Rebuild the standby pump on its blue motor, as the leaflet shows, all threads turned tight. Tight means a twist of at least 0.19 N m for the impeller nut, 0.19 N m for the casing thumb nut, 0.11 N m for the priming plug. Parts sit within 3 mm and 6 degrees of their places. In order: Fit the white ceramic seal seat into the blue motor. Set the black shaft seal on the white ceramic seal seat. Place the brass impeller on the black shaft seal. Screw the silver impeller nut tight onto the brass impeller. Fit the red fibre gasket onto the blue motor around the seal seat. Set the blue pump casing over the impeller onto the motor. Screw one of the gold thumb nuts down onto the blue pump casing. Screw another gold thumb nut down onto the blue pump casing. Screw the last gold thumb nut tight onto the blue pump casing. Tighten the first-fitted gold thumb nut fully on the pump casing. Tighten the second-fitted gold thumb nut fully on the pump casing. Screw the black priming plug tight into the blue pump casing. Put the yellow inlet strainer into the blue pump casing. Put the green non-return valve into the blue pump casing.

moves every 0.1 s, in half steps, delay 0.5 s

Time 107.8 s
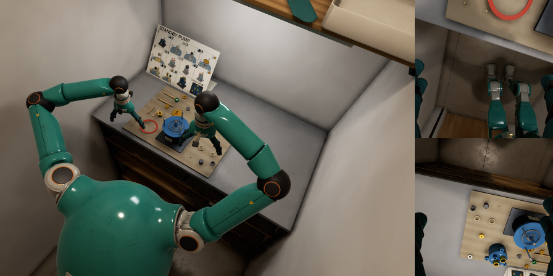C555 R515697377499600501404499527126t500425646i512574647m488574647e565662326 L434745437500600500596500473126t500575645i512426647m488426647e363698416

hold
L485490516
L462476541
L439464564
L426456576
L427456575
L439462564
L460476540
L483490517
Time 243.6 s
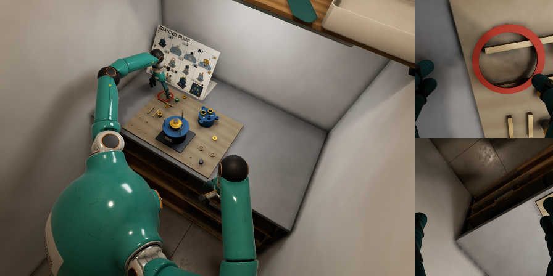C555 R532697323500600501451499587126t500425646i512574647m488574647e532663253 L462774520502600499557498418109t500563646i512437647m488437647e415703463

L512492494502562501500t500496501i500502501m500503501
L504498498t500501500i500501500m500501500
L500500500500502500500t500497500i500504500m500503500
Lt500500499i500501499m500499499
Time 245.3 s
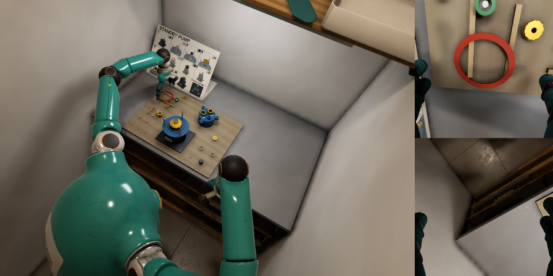C555 R532697323500600501451499587126t500425646i512574647m488574647e532663253 L469769517500600501452501412126t500574646i512427646m488429647e416702463

L489502501498448499500t500491499i500510499m500510499
L489504501498446499500t500493499i500511499m500510499
L489504501500446500500t500494500i500511500m500511500
L490504500500448500500t500494500i500512500m500512500e497492500
L492504501497448500500t500493500i500513495m500512497
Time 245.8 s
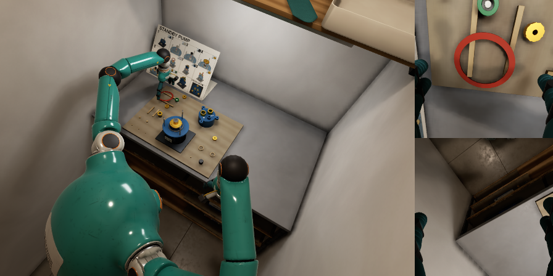C555 R532697323500600501451499587126t500425646i512574647m488574647e532663253 L468769517500600501463501407114t500567646i512435647m488435647e416702463

L492504501497448500500t500492500i500512492m500512493
L489506501500446500500t500492500i500513485m500513487
L489502501500446500500t500491498i500512488m500512487
L489502501500448500500t500491495i500511493m500511491
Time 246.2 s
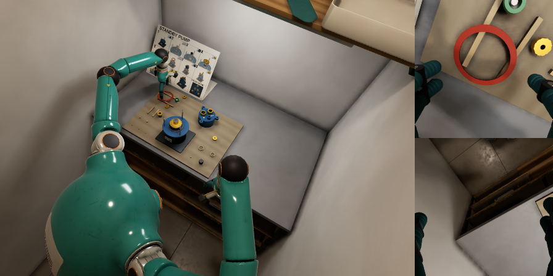C555 R532697323500600501451499587126t500425646i512574647m488574647e532662253 L466770517500600501502501400093t500558646i512448646m488447647e414702462

L489504501500448500500t500491491i500511498m500510496
L489504501500446500500t500490487i500512499m500509498
L492504501497446500500t500489488i500506499m500506499
L492502501497448500500t500490493i500505500m500505500
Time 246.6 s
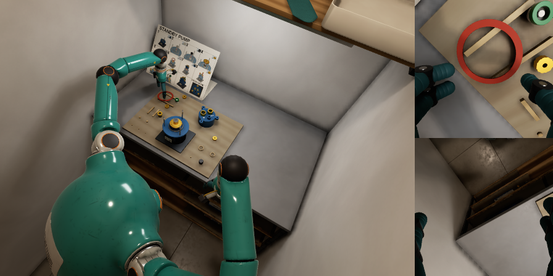C555 R532697323500600501451499587126t500425646i512574647m488574647e532662253 L464771518500600501540500408067t500549646i512466635m488464637e413701462

L492504501500448500500t500492497m500505500
L489504501500448500500t500494499i500502500
L489502501500448500500t500495500
L489502501499446502500t500497500m500500499
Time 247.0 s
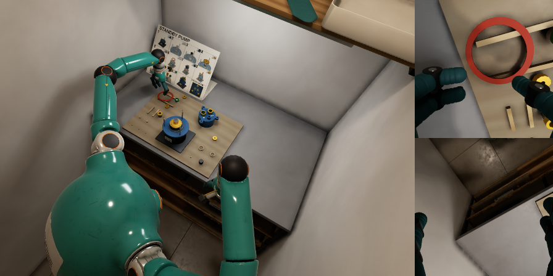C555 R532697323500600501451499587126t500425646i512574647m488574647e532662252 L461771518500600501572500431041t500536635i512479631m488476631e412701462

L492504501499452502500t500496499i500502499m500501499
L494502501500470500500t500496500i500501500m500501500
Lt500498499
L500500500t500497499i500502499m500503500
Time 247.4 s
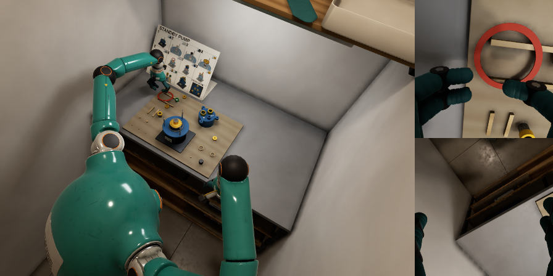C555 R532697323500600501451499587126t500425646i512574647m488574647e532662252 L459772518500600500593500464027t500526629i512482631m488481630e410701462

Lt500499500i500500499m500500501
Lt500497499i500502499m500501499
Lt500499501i500498501m500499501
L500512500m500499500
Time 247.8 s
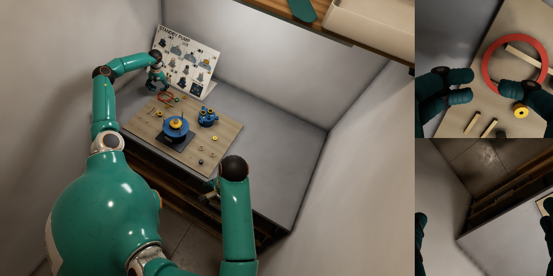C555 R532697323500600501451499587126t500425646i512574647m488574647e532662253 L458772518500600500600500492022t500522629i512483630m488482630e410701461

L500534500
L500544500
L500542500
L500534500
L500528500
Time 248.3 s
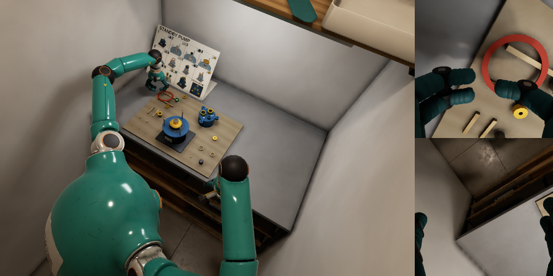C555 R532697323500600501451499587126t500425646i512574647m488574647e532662253 L458772518500600500600500491018t500519628i512484630m488483630e410701461

L502516501
L500506500e504498501
Le503494500
Lt500499500i500501500m500501500
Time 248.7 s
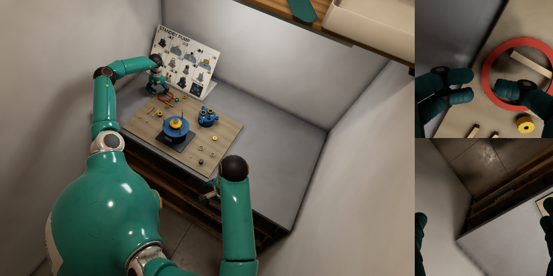C555 R532697323500600501451499587126t500425646i512574647m488574647e532662253 L458781518500600500600500491020t500519629i512482631m488482630e411704462

Lt500495500i500505500m500505500
hold
Lt500496500i500505500m500505500
Lt500497500i500505500m500505500
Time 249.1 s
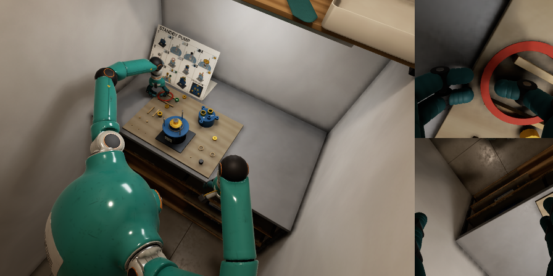C555 R532697323500600501451499587126t500425646i512574647m488574647e532662253 L458784518500600500600500491020t500519629i512482631m488482630e412704463

Lt500497500i500505500m500505500
Lt500497500i500505500m500505500
Lt500496500i500505500m500505500
Lt500496500i500505500m500505500
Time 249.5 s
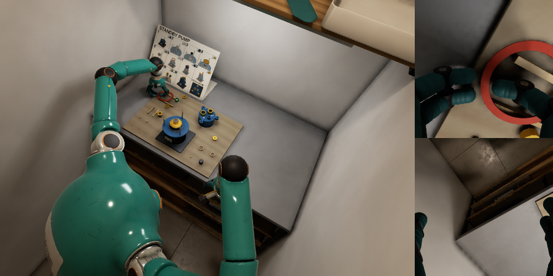C555 R532697323500600501451499587126t500425646i512574647m488574647e532662253 L458784518500600500600500491012t500515629i512486631m488486630e412703462

Lt500500499i500501499m500501499
Lt500498498i500502498m500502498
L500496500i500502497
L500488500t500496498i500503498m500503498
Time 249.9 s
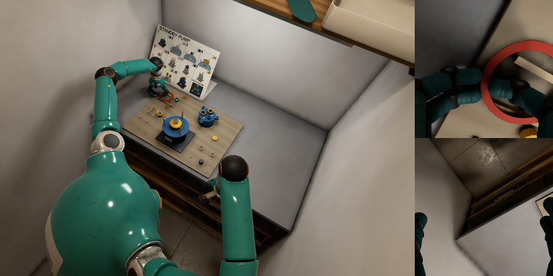C555 R532697323500600501451499587126t500425646i512574647m488574647e532662253 L458784518500600500600500491004t500512630i512491631m488491631e412703462

L500476500m500503499
L500466500
L500472500
L500486500
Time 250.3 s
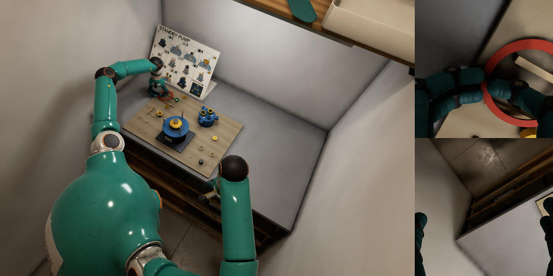C555 R532697323500600501451499587126t500425646i512574647m488574647e532662253 L458784518500600500600500491002t500512629i512492631m488492631e412703462

hold
hold
L500500500500502500500
L497496497500510503500
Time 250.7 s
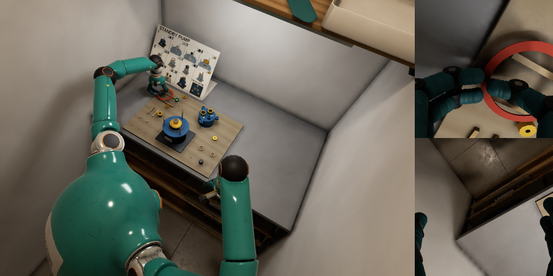C555 R532697323500600501451499587126t500425646i512574647m488574647e532662253 L458778518500600500600500491001t500511629i512492630m488493631e411702462

L495492493502516507500
L495492493501512506500
hold
hold
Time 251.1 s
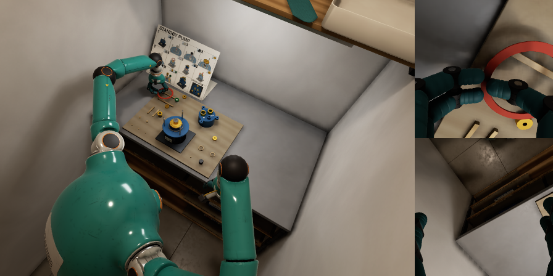C555 R532697323500600501451499587126t500425646i512574647m488574647e532662253 L458778518500600500600500491001t500511629i512492630m488493631e411702462

hold
L502510504
L503518505
L502522504
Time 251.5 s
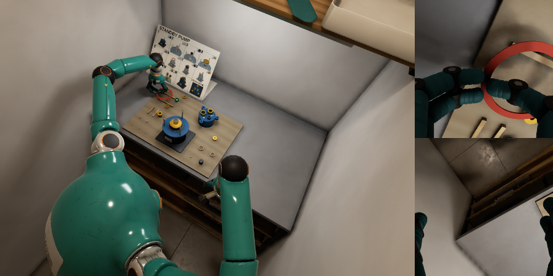C555 R532697323500600501451499587126t500425646i512574647m488574647e532662253 L457776517497600501598503483001t500511629i512492630m488493631e410701462

L500520503
L500518500
L500514500
L500508500
L500504500
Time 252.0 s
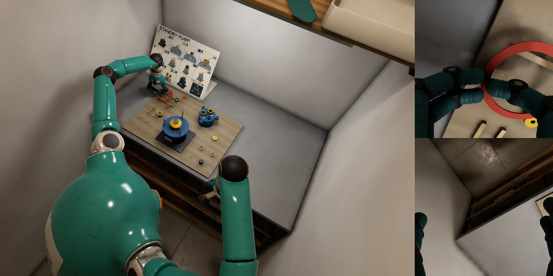C555 R532697323500600501451499587126t500425646i512574647m488574647e532662253 L457779518497600501598503483001t500511629i512492630m488493631e412702462

hold
Li500503499m500504497
Lt500498499i500502500m500503498
Lt500499500i500501500m500501500
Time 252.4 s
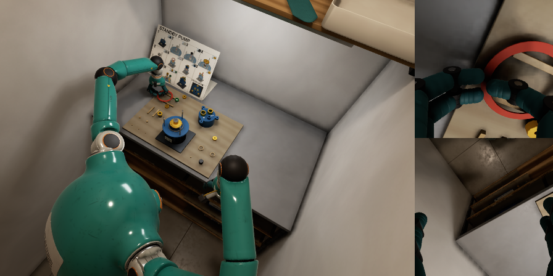C555 R532697323500600501451499587126t500425646i512574647m488574647e532662253 L457782518497600501598503483001t500511629i512492630m488493631e412703462

Lt500501500i500499500m500499500
Lt500502500i500497500m500497500
Lt500504500i500496500m500496500
Lt500505500i500495500m500495500
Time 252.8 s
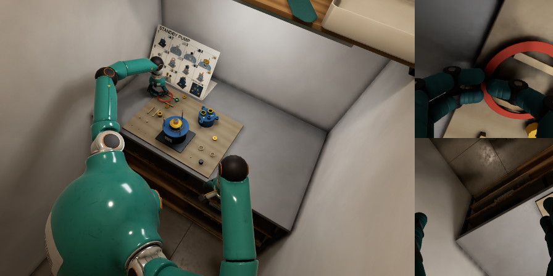C555 R532697323500600501451499587126t500425646i512574647m488574647e532662253 L457783518497600501598503483001t500511629i512492630m488493631e412703462

Lt500509500i500491500m500490500
Lt500506500
Lt500503500
hold
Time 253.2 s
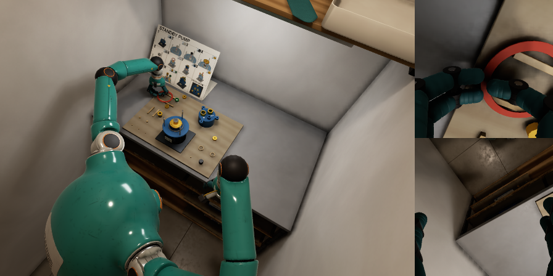C555 R532697323500600501451499587126t500425646i512574647m488574647e532662253 L457783518497600501598503483004t500512629i512491631m488491631e412703462

hold
hold
L500498500
L500490500
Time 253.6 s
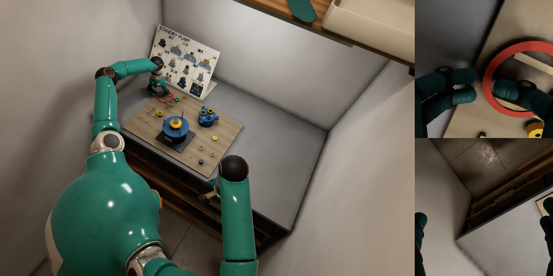C555 R532697323500600501451499587126t500425646i512574647m488574647e532662253 L457783518497600501598503483020t500520630i512483631m488482631e412703462

L500480500
L500474500
L500472500
L500482500
L500494500
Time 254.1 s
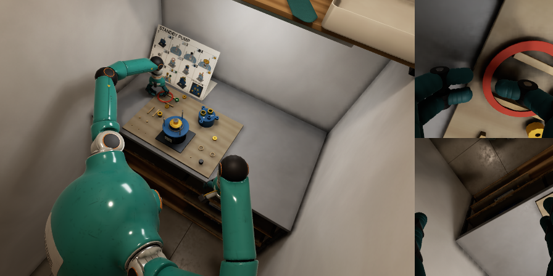C555 R532697323500600501451499587126t500425646i512574647m488574647e532662253 L457782518497600501598503483022t500520630i512481631m488481631e412703462

hold
hold
Lt500502502i500497502m500498502
Lt500513512i500486511m500487511
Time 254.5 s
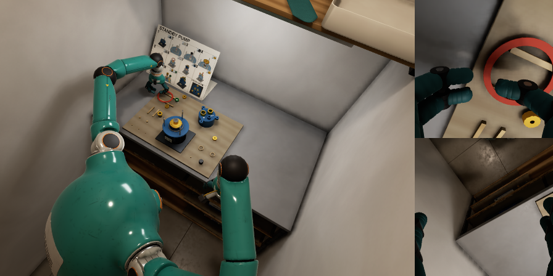C555 R532697323500600501451499587126t500425646i512574647m488574647e532662253 L457777518497600501598503483022t500520630i512481631m488481631e411702462

Lt500531517i500466517m500467517
Lt500547514i500458514m500458514
Lt500538506i500463506m500463506
Lt500523500m500478500
Lt500511497i500487498m500486498
Lt500506498i500493498
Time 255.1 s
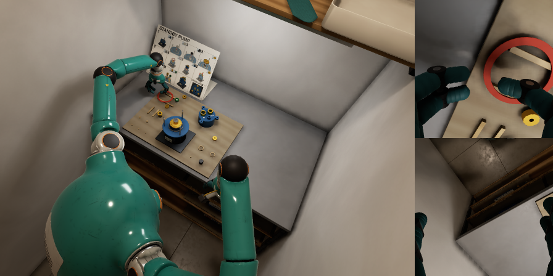C555 R532697323500600501451499587126t500425646i512574647m488574647e532662253 L457777518497600501598503483048t500533641i512467642m488468642e411702462

hold
L508494499501476498500t500492499i500508499m500508499
L521484496501432498500t500488500i500512500m500512500
L531478494500402497500t500489500i500511500
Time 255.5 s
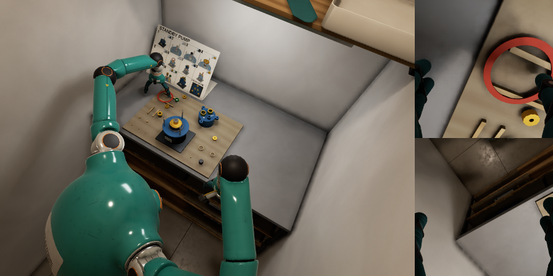C555 R532697323500600501451499587126t500425646i512574647m488574647e532662253 L457777518497600501598503483124t500572647i512430648m488430648e411702462

L535476495500392497500t500498500i500499500m500499500
L535476495498390499500t500497501i500501501m500501501e520494501
L532476495498390499500t500500499i500503500m500504500e523492503
L527480496498414499500t500498499i500504499m500503499
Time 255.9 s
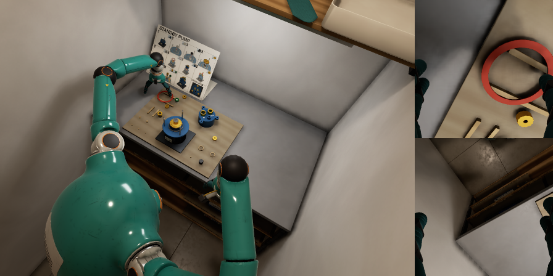C555 R532697323500600501451499587126t500425646i512574647m488574647e532662253 L458776518497600501600503496121t500570646i512432647m488431647e411702462

L513492497500456500500t500498499m500502499
L503496500500488500500t500499500i500499500m500499500
Lt500495501i500503501m500503501
Lt500500501i500502500m500501500
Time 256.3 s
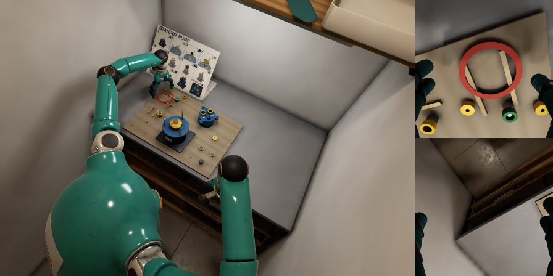C555 R532697323500600501451499587126t500425646i512574647m488574647e532662253 L467770517500600500565501576108t500562646i512438647m488437648e416701463

Lt500501500i500501500
Lt500506500i500496500m500496500
Lt500507501i500494501m500493501
Lt500512500i500486500m500491501
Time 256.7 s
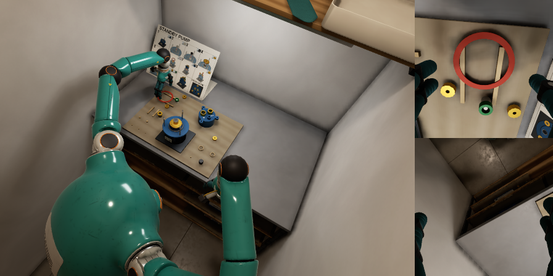C555 R532697323500600501451499587126t500425646i512574647m488574647e532662253 L468769516500600499549501587104t500560646i512440647m488439647e417701463

Lt500508500i500489500m500490499
Li500492499m500493499
Lt500503499
hold
hold
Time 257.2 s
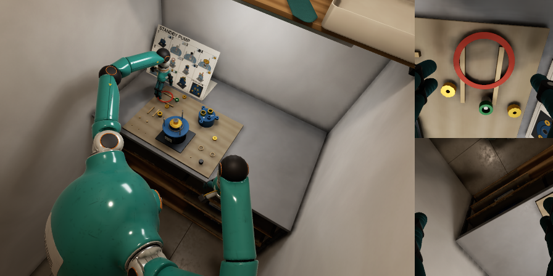C555 R532697323500600501451499587126t500425646i512574647m488574647e532662253 L468769516500600499549501587113t500566647i512437647m488435648e417701463

L494502501500518500500t500492500i500508500m500509500
L490504502500538500500t500488500i500512500m500512500
L489504504500546500500t500488500i500511500m500511500
L488502506501546498500t500492499i500511499m500510499
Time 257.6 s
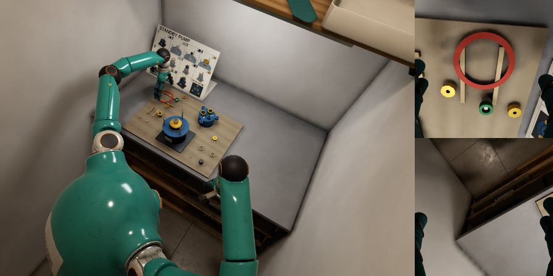C555 R532697323500600501451499587126t500425646i512574647m488574647e532662253 L468769516500600499549501587126t500573646i512427647m488426647e417701463

L486502504501544498500t500494500i500511500m500511500
L487504503500544500500t500495500i500511500m500511500
L490504502500546500500t500494500i500512500m500512500
L489504504500546500500t500493500i500512496m500512497
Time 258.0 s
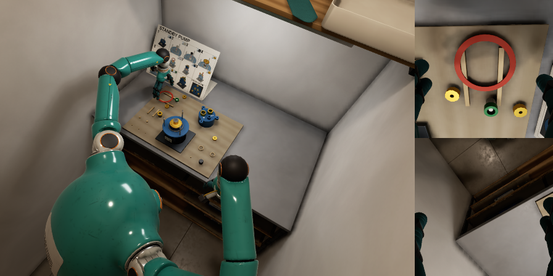C555 R532697323500600501451499587126t500425646i512574647m488574647e532662253 L467769517500600499564501577112t500565646i512436647m488436647e416701463

L487502503501546498500t500492500i500512492m500512493
L487502503501544498500t500492500i500513485m500513486
L489502504500544500500t500492497i500511487m500511486
L489504504500544500500t500491494i500510492m500510491
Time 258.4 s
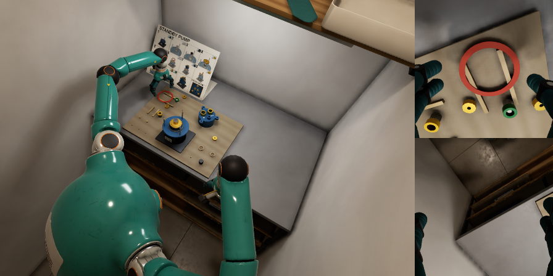C555 R532697323500600501451499587126t500425646i512574647m488574647e532662253 L464770517500600499586501551091t500557646i512449647m488448647e414701462

L489504504500546500500t500491490i500510497m500510496
L489502504501546498500t500488487i500512499m500511499
L487504503501546498500t500489490i500505500m500505500
L487504503502542501500t500491494i500505500m500505500
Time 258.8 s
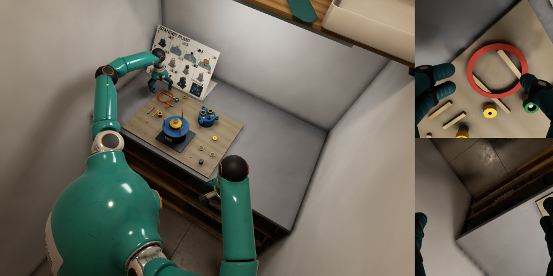C555 R532697323500600501451499587126t500425646i512574647m488574647e532662253 L462770518500600500598500520065t500548646i512466636m488465637e413701462

L493502502502526501500t500494497i500503500m500504500
Lt500495499
Lt500495500
Lm500500499
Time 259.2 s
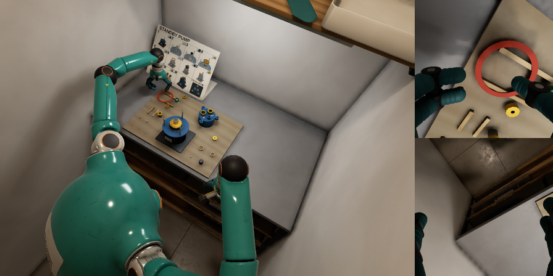C555 R532697323500600501451499587126t500425646i512574647m488574647e532662253 L459771519500600500599500486039t500534634i512478631m488477631e411701462

Lt500496499i500502499m500501499
L499508502t500495500i500501500m500500501
L499526502t500498499i500501500m500501500
L500542500t500499501i500499501m500500501
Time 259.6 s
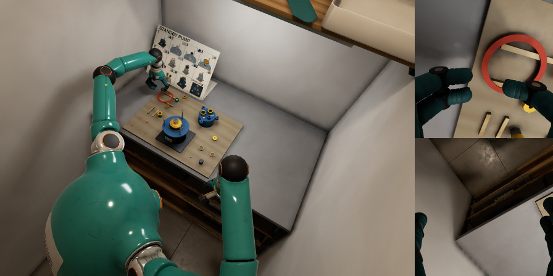C555 R532697323500600501451499587126t500425646i512574647m488574647e532662253 L458771519500600500595500470027t500526629i512481630m488481631e411701462

L500544500t500499500i500501500m500501500
L500538500i500499500m500500501
L500530500m500499500
L500522500t500499500m500499500
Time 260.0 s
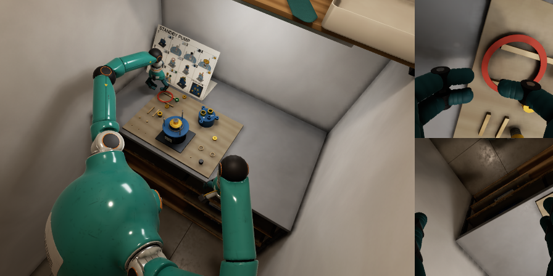C555 R532697323500600501451499587126t500425646i512574647m488574647e532662253 L458773520500600500595500470021t500521629i512483630m488482630e411702462

hold
hold
Lt500498500i500502500m500503500
Lt500495500i500505500m500505500
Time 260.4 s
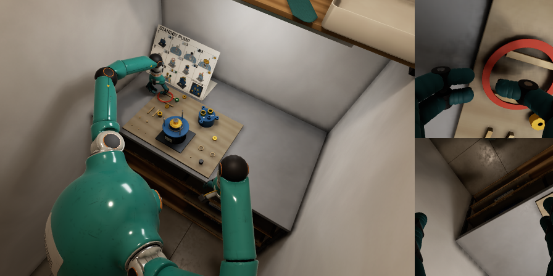C555 R532697323500600501451499587126t500425646i512574647m488574647e532662253 L458781520500600500595500470020t500520629i512482630m488482631e412704463

Lm500505500
Lt500496500i500505500m500505500
Lt500497500i500505500m500505500
Lt500497500i500505500m500505500
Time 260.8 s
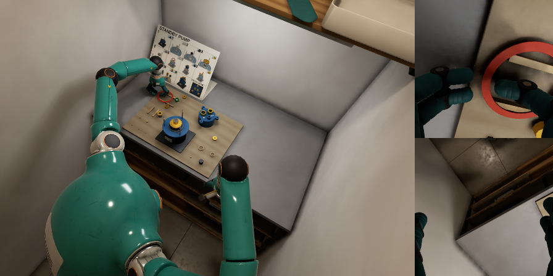C555 R532697323500600501451499587126t500425646i512574647m488574647e532662253 L458783519500600500595500470020t500519629i512482630m488482631e413705463

Lt500497500i500505500m500505500
Lt500496500i500505500m500505500
Lt500496500i500505500m500505500
Lt500501500i500501500m500501500
